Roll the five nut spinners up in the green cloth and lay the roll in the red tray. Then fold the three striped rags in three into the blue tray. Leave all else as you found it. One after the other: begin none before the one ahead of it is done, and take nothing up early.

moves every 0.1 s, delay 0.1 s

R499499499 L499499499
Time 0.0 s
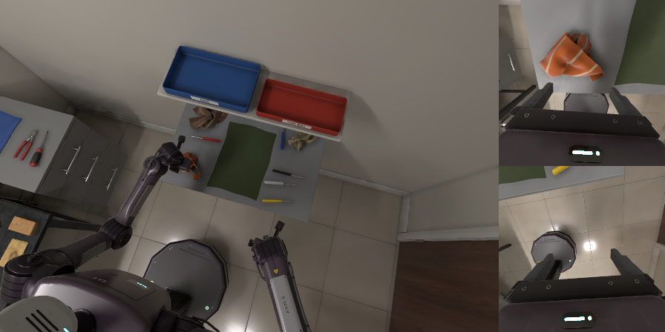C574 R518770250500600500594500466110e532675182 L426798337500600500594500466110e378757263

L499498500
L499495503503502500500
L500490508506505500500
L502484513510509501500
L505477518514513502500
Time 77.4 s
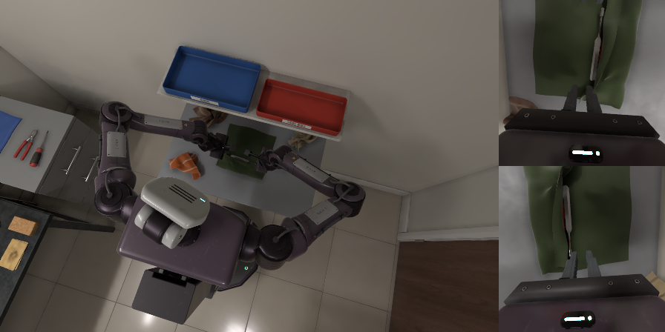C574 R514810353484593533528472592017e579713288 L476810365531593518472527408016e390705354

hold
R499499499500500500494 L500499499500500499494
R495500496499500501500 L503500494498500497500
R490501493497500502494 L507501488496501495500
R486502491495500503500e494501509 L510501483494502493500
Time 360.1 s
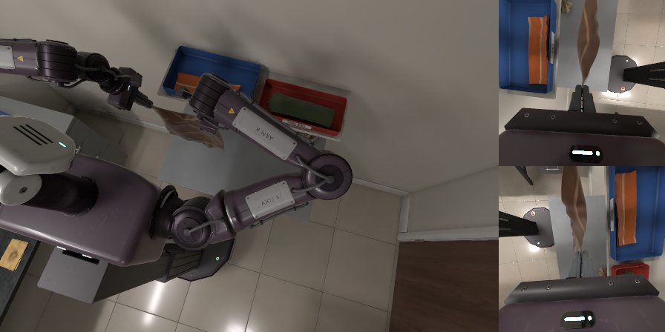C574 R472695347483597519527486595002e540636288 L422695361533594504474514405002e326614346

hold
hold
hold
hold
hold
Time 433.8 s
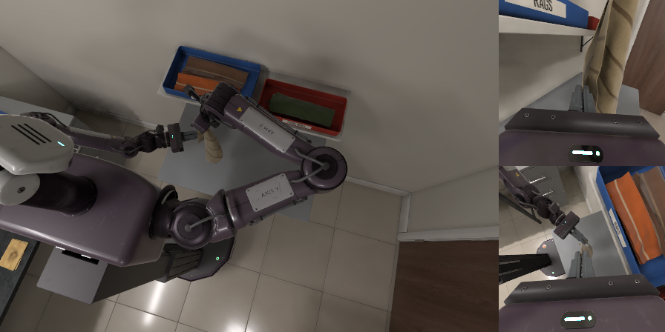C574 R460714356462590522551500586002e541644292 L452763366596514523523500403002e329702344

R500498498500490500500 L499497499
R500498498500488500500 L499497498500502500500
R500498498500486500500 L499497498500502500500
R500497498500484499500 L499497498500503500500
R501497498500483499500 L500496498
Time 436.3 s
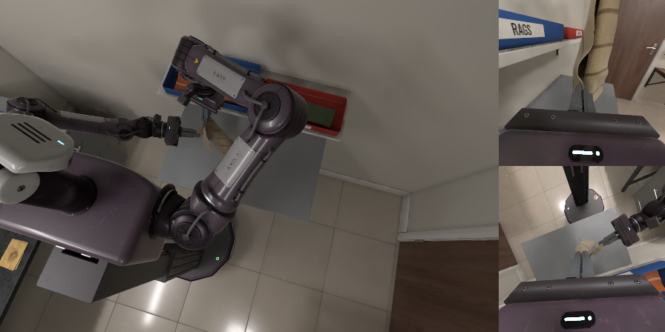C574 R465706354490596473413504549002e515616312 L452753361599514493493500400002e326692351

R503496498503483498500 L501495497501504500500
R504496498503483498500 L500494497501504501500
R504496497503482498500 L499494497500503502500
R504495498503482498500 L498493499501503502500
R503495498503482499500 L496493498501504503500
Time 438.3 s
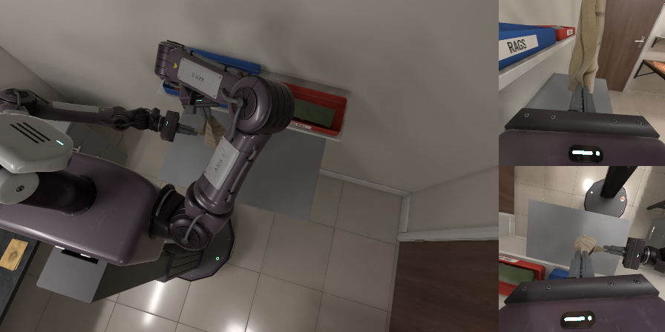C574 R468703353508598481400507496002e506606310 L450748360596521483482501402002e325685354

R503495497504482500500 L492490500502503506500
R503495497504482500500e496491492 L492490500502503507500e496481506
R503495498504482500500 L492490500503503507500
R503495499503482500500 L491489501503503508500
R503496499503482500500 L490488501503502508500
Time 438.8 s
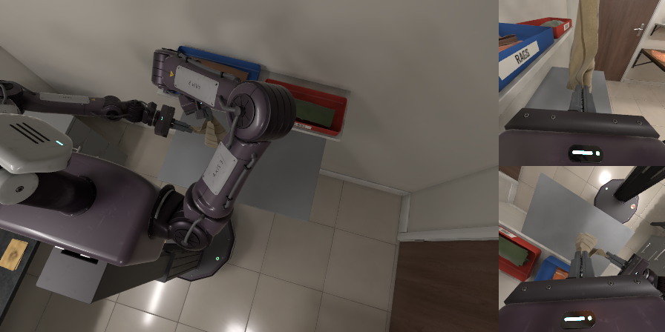C574 R469700353513599492407509463002e506601305 L446743361592533480477503403002e322676355

R503496498503482501500 L490487502503502508500
R503495498503482501500 L490486501503502509500
R503495498503482501500 L490485501504502510500
R503495498503482502500 L489485501504501510500
R503496497503482502500e514506493 L489485501504501509500
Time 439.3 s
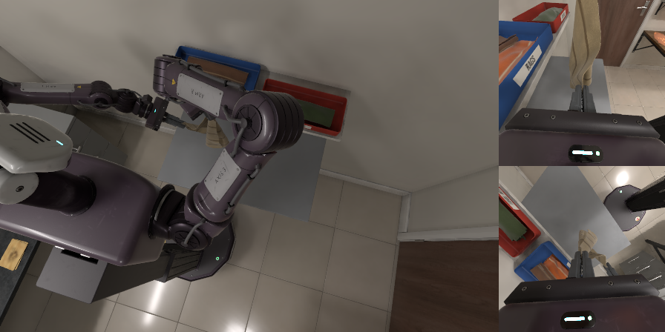C574 R471698353512599502425510434002e508599299 L440736363584549479474505404002e317667355

R503496498503483502500e515507494 L490484501504501510500
R503496498502483502500e511504492 L490483501504500510500
R503495499502483501500e509502491 L491482502504500510500
R502496498502485501500e512506493 L490481501504500510500
R502496497502487502500e515510495 L490481501504500510500
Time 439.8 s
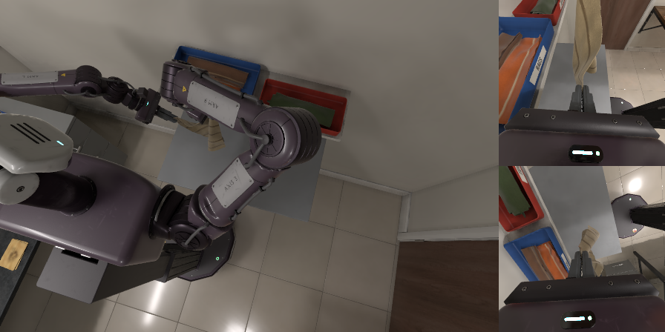C574 R472696352507599510450512414002e515601294 L434726364574565484473507404002e314658353

R502496498502488502500e513509495 L491481501504499510500
R502496498502490502500e508505494 L493480501504499510500
R502496498501491502500 L493480500504500510500
R502497498501492502500 L493480500504500510500
R502497498501494501500 L493481500504499510500
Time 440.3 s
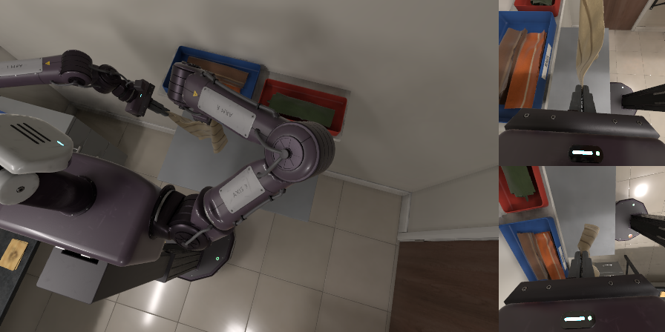C574 R473694352501599513468513406002e521604289 L429716366560579490473509404002e315649354

R502497498501496501500 L495481500504499510500
R502497498501498501500 L495481500504499509500e514480506
R502497498501499501500 L496481499504499509500e512478505
R501496498e505506500 L496482499503499509500
R501497498500500501500e506508502 L496483499503499508500
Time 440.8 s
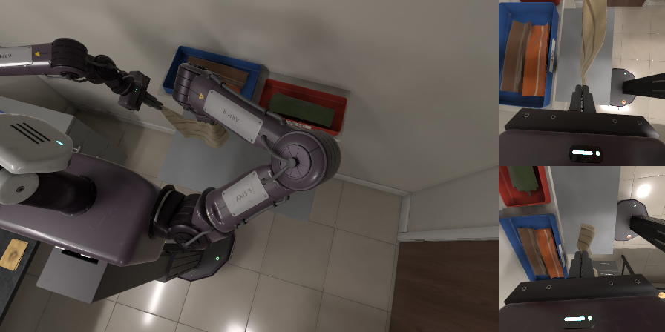C574 R474693352498599515473514405002e524606286 L426706366546589498473511404002e320639356

R501497499e506507502 L497483499503500508500
R501498498500500501500e504504501 L498484499503500507500
R501498498 L498485499503499507500
L498486499503499506500
R500498498 L498487499502499505500
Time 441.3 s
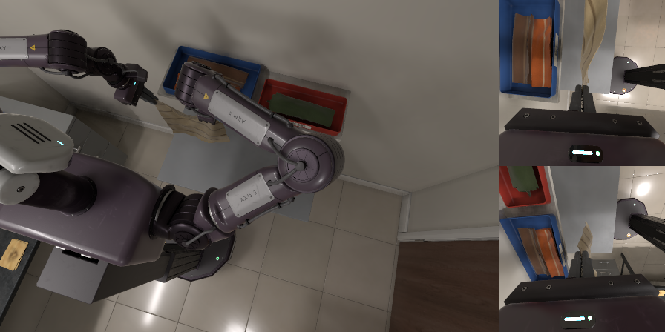C574 R475692352497599515473514405002e527608286 L425697366533594503473513405002e327630358

R500497498 L498489499502499505500
L498491499502500504500e510485498
L499492499502500503500e508485496
R500499499 L499493499501500503500e507488497
L499496498501500502500e505492498
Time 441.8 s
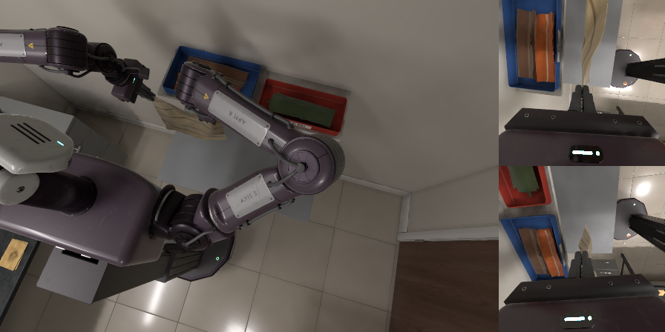C574 R475691351497599515473514405002e527608285 L424692366525597507473514405002e332622357

L499497499501500501500e503496500
hold
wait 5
L499499498
hold
hold
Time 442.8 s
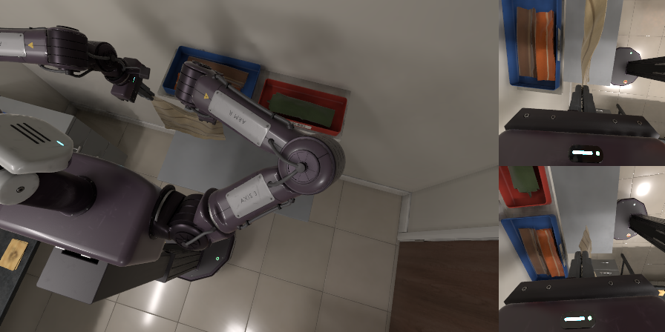C574 R476691351497599515473514405002e527608285 L424691366524597507472514405002e333620356

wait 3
R500493501501500500500 L499494501501500500500e500494496
R501487504502500499500 L500487504502500499500e500487491
R503480506503500499500 L501480507503500499500e500487491
R503476508504500499500 L501476509504500499500e501490494
R503474509505500499500 L502474510504500499500e502490494
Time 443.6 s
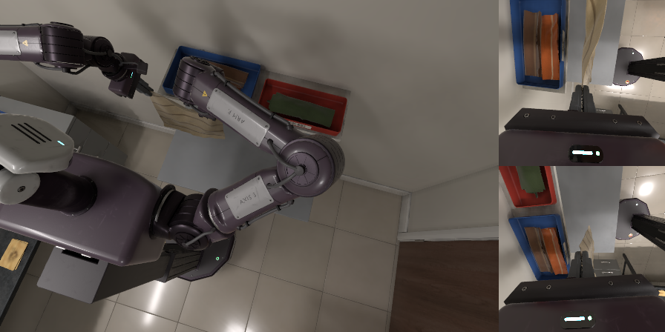C574 R476686354498598518473516405002e526607284 L424686369525596510473517405002e333616353

R504474510505500498500 L502474511504500499500e502486491
R504474510504500498500 L502475510505500499500e502484488
R504474510504500499500 L502474511505500499500e503486490
R504476512504500499500 L502475512504500499500e504490494
R504477514504500499500 L503477514504500499500e505492496
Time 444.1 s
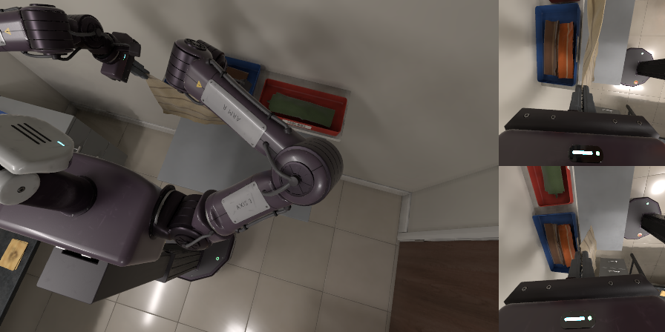C574 R479672359500597526473525407002e523603281 L426672375526595518473525407002e334609348

R505481517504500499500 L504481517504500499500
R506484519504500498500 L504484520504500499500
R507488521 L505488521503500499500
R506491522502500499500 L505491522503499499500
R506495522503500500500 L505495522
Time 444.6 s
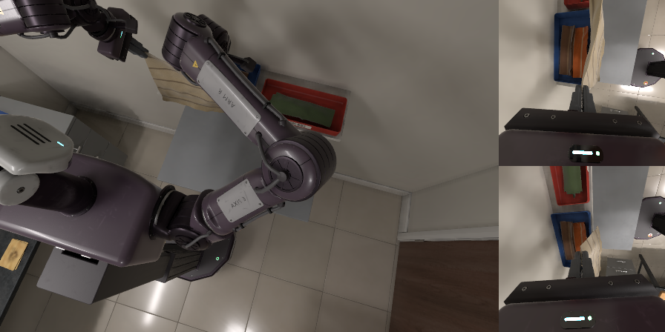C574 R482662370502595532474531409002e519600283 L428662385528593523473531409002e337605347

R506498521 L506497521502500499500
R506499521502500499500 L507499521
R506499521502500499500 L506499521502500500500e514499504
R506499521 L505499521502500500500e514498504
R506499521502500500500 L506499521502500499500e514500505
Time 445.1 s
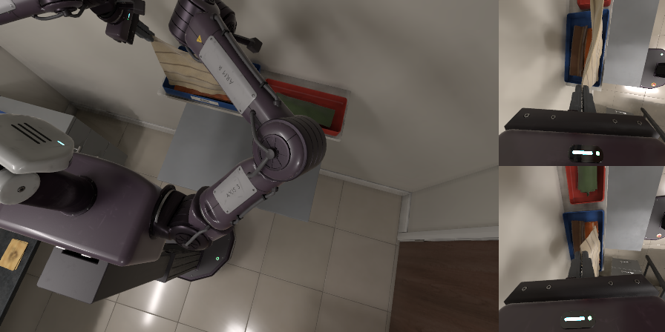C574 R486661383503594535474534410002e516600290 L432661398529592526474534410002e343605349

R505499521 L506500521502500499500
R505500521502500499500 L506500521
R505500520 L505500521
R505501519 L505501519502500499500
R505502517501500500500 L505503517
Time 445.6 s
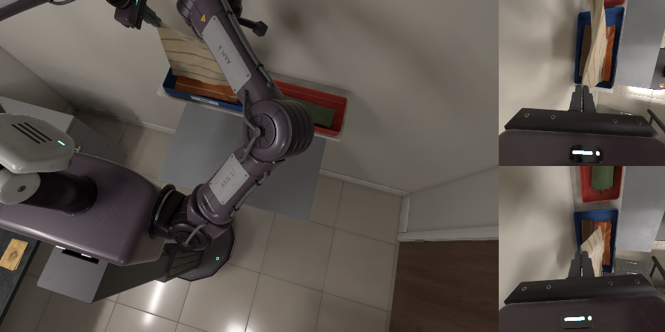C574 R489661395503593537474536410002e512600297 L435661411529591528474536410002e350605352

R504504515 L504503515
R504505514 L504504513
R504505512 L504505512
R503505511501500499500 L503506511501500500500
R503506510 L502506510
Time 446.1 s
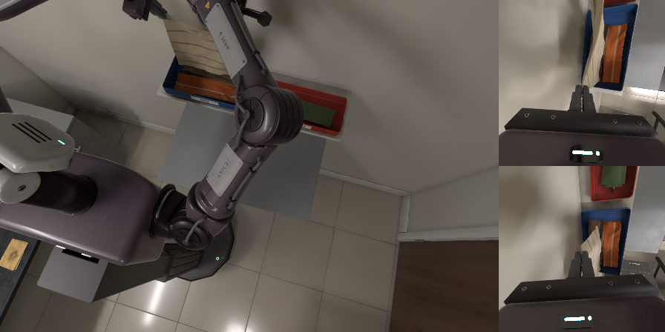C574 R492664404503593537474537411002e509602304 L438664420530591529474537411002e356607354

R502506509501500500500 L502506510
R502506509e498510514 L502506509
R502506509e497510515 L502506508
R502506509 L502506508
R502505508 L502506508
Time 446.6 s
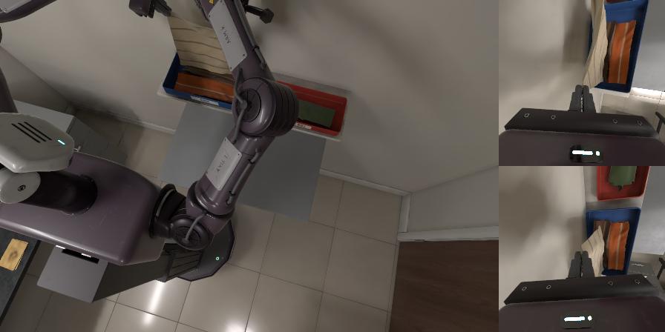C574 R494668410503592538475537411002e507606309 L440667426530591530474538411002e360610357

R502504506 L501504507
R501502502 L501502503
R500500499
hold
hold
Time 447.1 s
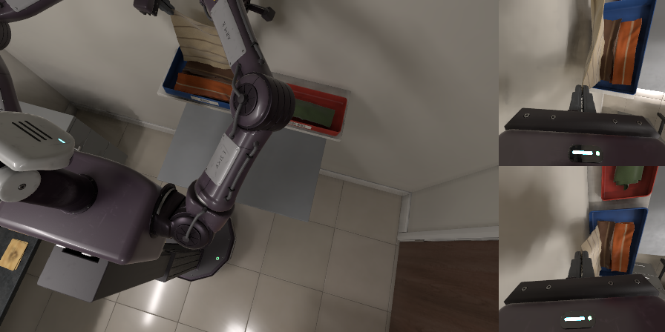C574 R495670414503592538475538411002e506607311 L441670430530591530474538411002e363611358

hold
hold
hold
hold
hold
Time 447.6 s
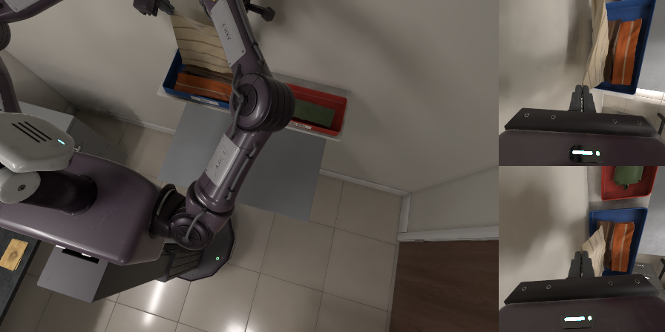C574 R495670414503592538475538411002e506607312 L441670430530591530474538411002e363611358

hold
hold
hold
hold
hold
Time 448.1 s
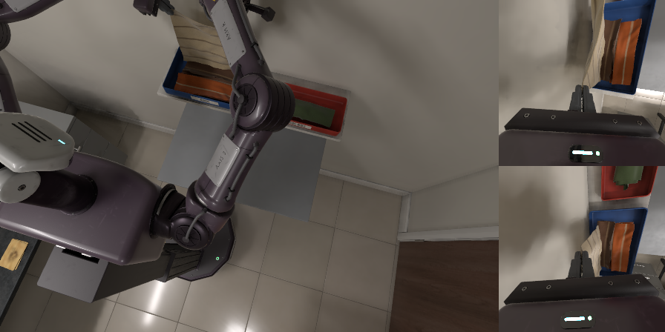C574 R495670414503592538475538411002e506607311 L441670429530591530474538411002e362611358

hold
hold
hold
R500501499 L499501500
R500503500501500500500 L499503502501500499500
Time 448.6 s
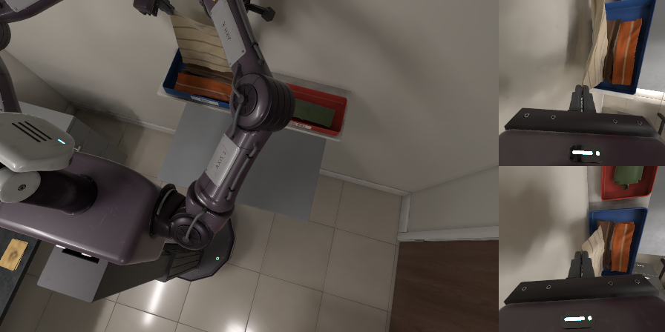C574 R495670414503592538475538411002e506607312 L441670430530591530474538411002e362611358

R500505500502500499500 L500504503502500499500
R500505500502500499500 L500504503
R500504500502500500500 L500504503502500500500
R500503500502500500500 L500504503503500500500
R501503499502500499500 L500504502502500499500
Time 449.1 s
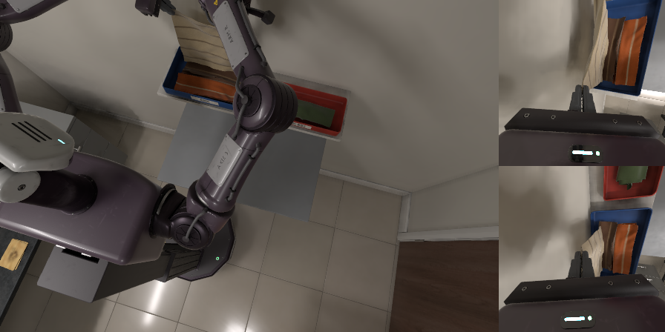C574 R495672415504591540475540412002e508608311 L441672432531590532475540412002e362613359

R501503499502500499500 L500503502501500499500
hold
L499500499501500500500
hold
hold
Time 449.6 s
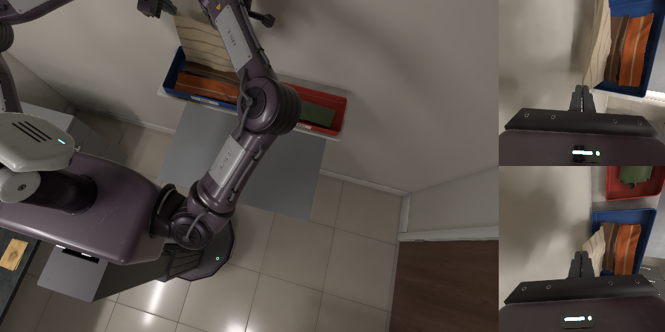C574 R496674415505590543475542413002e510609311 L441674433531589534475542413002e362614360

hold
R498501496 L498501496499500500500
R498502493499500501500 L497502493
R498502492498500501500 L497503491498500501500
R497502491498500500500 L497503491498500501500
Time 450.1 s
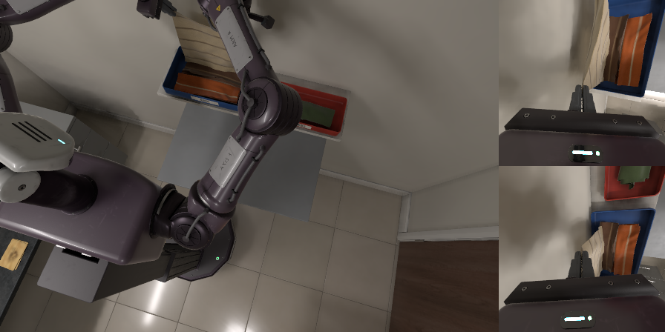C574 R495675414504591542475542413002e510609310 L441674432531589533475542413002e361614360

R497503491498500500500 L497503491498500500500
R498503492498500501500 L497502491498500500500
R498503492 L497502491
R498502491498500500500 L497502491498500501500
R497501491498500500500 L497502490
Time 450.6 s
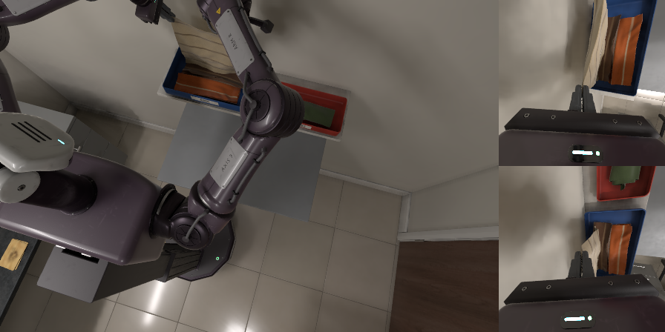C574 R494676410503592539475538411002e511609309 L440676428530590530475538411002e359614359

R497501491498500501500 L497502489499500500500
R497502490 L497501490498500500500
R496501490499500500500 L497501490
R497501490498500500500 L497501489498500501500
R498501490498500501500 L496501489
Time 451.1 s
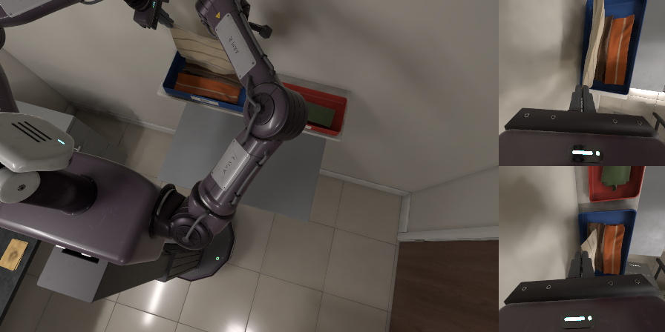C574 R493677406503593536474535410002e512609308 L438677424530592527474535410002e357614359

R498501491498500501500 L497501490498500501500
R497501491 L497501490
R497501491498500500500 L497501490499500500500
R497500492 L497500492499500500500
R498500495 L498500494
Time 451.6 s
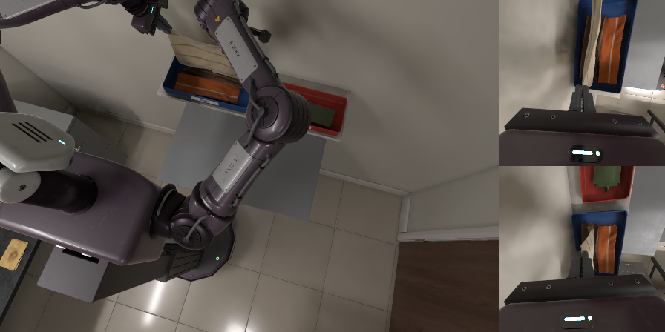C574 R492678402502595532474532409002e513608306 L437678419528593524474532409002e354614359

R499500497 L499500497499500500500
hold
hold
hold
hold
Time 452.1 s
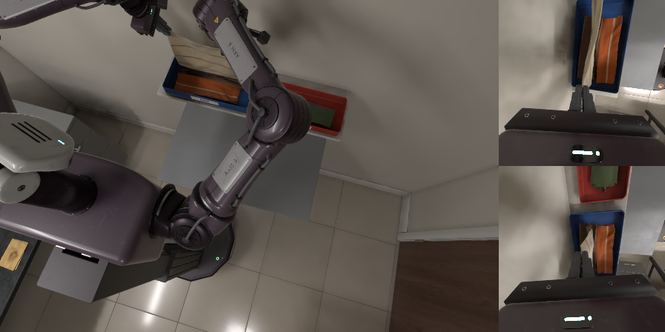C574 R491679401502595532474531409002e514608306 L437678418528593523474531408002e354614359

hold
hold
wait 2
R499501495 L498501495
R498503492499500501500 L497503491499500500500
R497503490498500501500 L497503490
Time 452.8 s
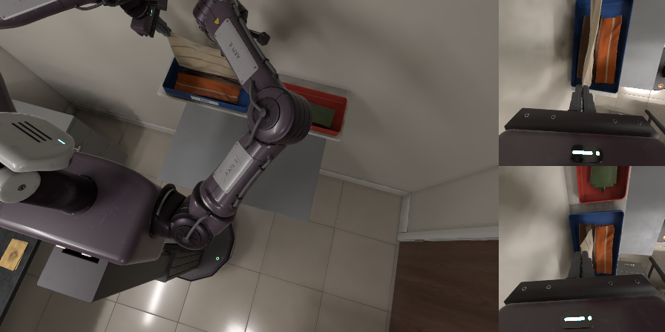C574 R491679400502595532474531409002e514608306 L436679417528593523474531408002e354614359

R496504490 L497504490499500501500
R497504490499500500500 L497504490499500501500
R497505491 L497505490498500500500
R497506491499500500500 L497506491
R497506492498500500500 L497506492499500500500
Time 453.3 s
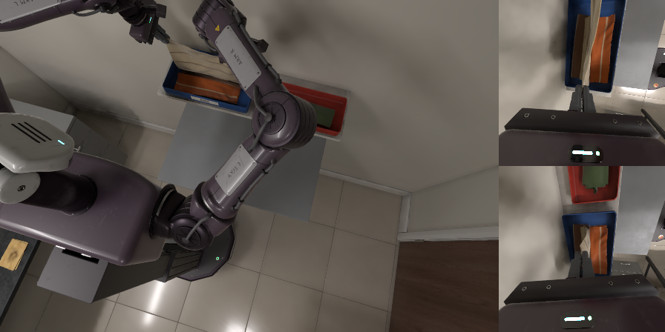C574 R490682395501596529474529408002e516609304 L435682412528594521474528408002e351615359

R498507493 L498506493e501500500
R498507494 L498507493499500501500
R498508494500500501500 L498508493
R498508494 L498508494
R499508495499500500500 L498508495
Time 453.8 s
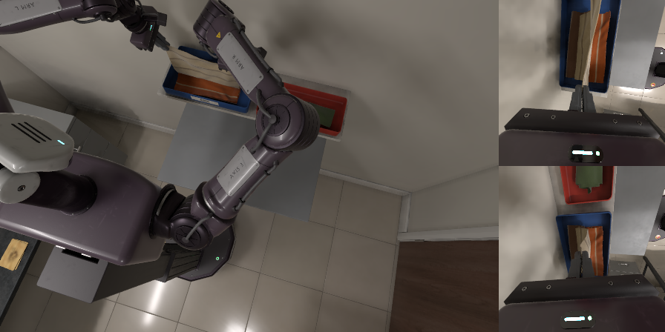C574 R489686392500596528473527407002e518610304 L434686409527594519474527407002e350615359

R499508497 L498508496
R499508499 L499509498499500500500
R499508499 L499509499
R500508500 L500508500
R501507500 L500507500
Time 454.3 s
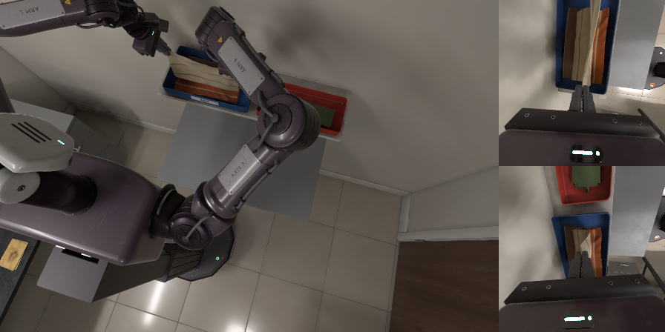C574 R489691392501596527473526407002e519612305 L434691408527595519474526407002e349618360

R500507501 L500507500
R500506500 L500506500
R500503500 L499503500
L499500499
R499499498
